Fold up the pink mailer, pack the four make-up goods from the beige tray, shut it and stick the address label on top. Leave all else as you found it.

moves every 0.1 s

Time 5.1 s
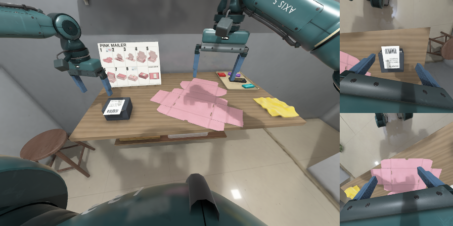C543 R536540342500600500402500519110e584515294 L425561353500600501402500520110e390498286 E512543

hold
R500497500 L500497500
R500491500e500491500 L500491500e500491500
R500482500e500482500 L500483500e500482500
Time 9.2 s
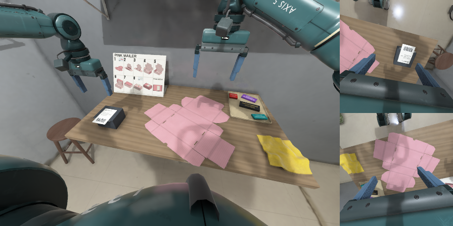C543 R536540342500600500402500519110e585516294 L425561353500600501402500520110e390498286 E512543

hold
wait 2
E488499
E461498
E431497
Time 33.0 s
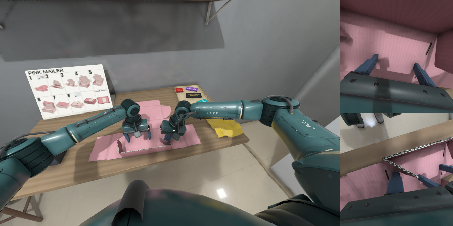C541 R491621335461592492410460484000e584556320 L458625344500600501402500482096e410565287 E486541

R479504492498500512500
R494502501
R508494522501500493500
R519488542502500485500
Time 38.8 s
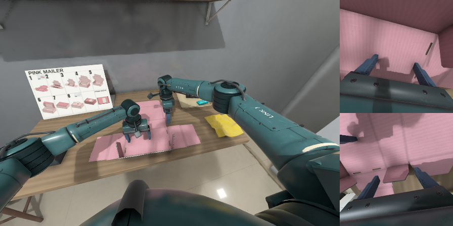C541 R494614375502600492482509598095e545547327 L458625344500600501402500482096e410565287 E486541

hold
hold
R499503502
R499504502
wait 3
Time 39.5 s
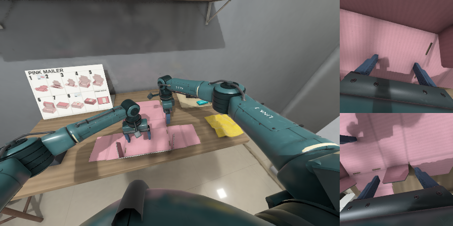C541 R494614375502600492482509598095e545547327 L458625344500600501402500482096e410565287 E486541

R501502493
R502501485
R503497488499500500500
R502493493497500500500
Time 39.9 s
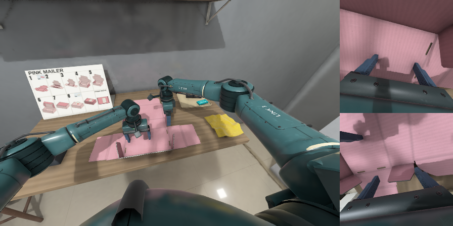C541 R495612370502600492482508598096e551546328 L458625344500600501402500482096e410565287 E486541

R501487489494500499500
R502483483493500499500
R503484475493500499500
R505489469494500499500
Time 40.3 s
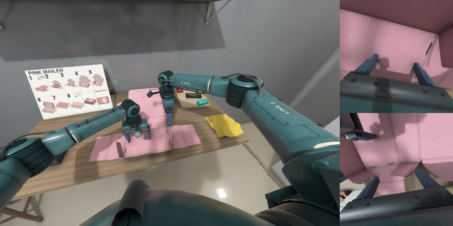C541 R497604362502599486482514597096e555542328 L458625344500600501402500482096e410565287 E486541

R506496465
R506502465496500499504e522496498
R505507470497500499500
R504510476498500500509
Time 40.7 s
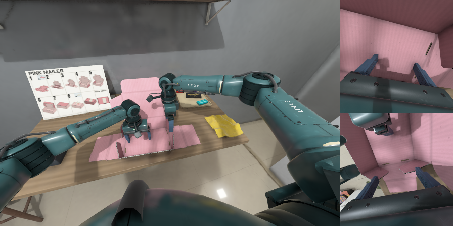C541 R499603351502599486483514597100e565540328 L458625344500600501402500482096e410565287 E486541

R504512480498500500500
R504512484498500499484
R502511493500500499500
R500510501501500500472
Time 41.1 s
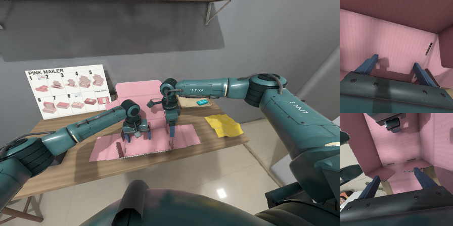C541 R500605344502599489483511598088e569540327 L458625344500600501402500482096e410565287 E486541

R499509507503499501500
R499511508505499501480
R499514507506500501500
R500517505506500501500
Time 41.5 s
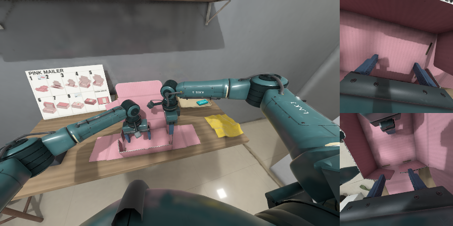C541 R499607347500600498482502598062e570541327 L458625344500600501402500482096e410565287 E486541

R501517503503500500500
hold
hold
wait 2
L499499498499500500479
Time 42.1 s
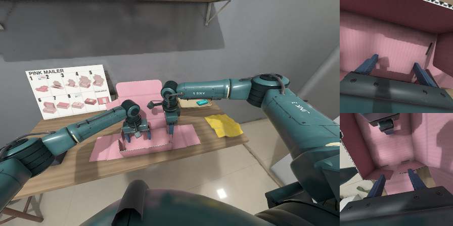C541 R499607348499600501482499598062e570540327 L458625344500600501402500482096e410566287 E486541

L498478497499500500460
L498457499500500500460
L497450499500501500460e490476503
L490458498499501500460e487477500
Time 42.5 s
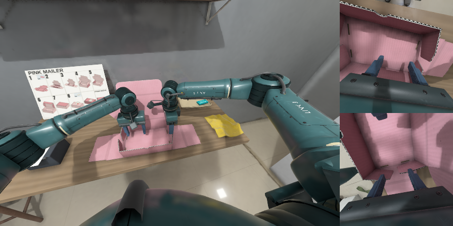C541 R499607347499600501482499598062e571540326 L457608342499600501402500483063e407559287 E486541

L479467497499500500460
L463480495499500500463
L450492493500500500460
L444500492
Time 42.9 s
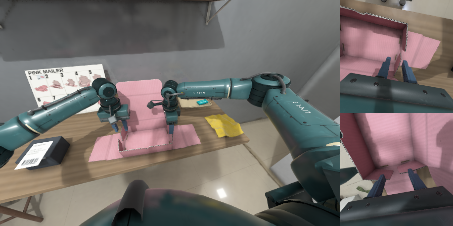C541 R499607347499600501482499598062e571540326 L440600338499600501402500482027e396554282 E486541

L443503491499500500468
L446508493
L448516494e477499474
L449526495
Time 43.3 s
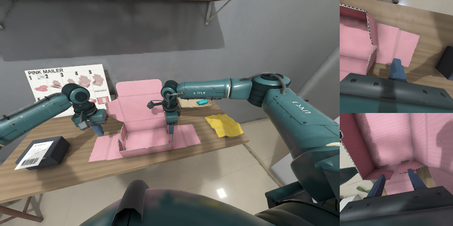C541 R499607347499600501482499598062e571540326 L417604335500600500402500482000e384554270 E486541

L452532496
L454535497
L458535498500500500500
L470531498
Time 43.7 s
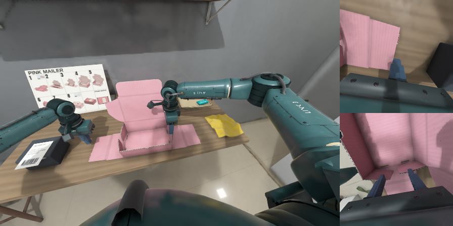C541 R499607347499600501482499598062e571540326 L398618333500600500402500482000e379557261 E486541

L484525499
L494520501
L499518502
L500511502
